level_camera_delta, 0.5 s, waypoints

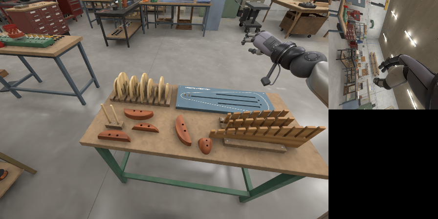R 321 201 529, 1 44 90, -67 -67 33, 25, tips 12 20 104, 20 58 105, 5 58 105, -9 34 55. Base. Camera 649, 0 72 69, 100 0 0

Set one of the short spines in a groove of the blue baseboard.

R566585491432519521501t500500500i500500500m500500499r500500499
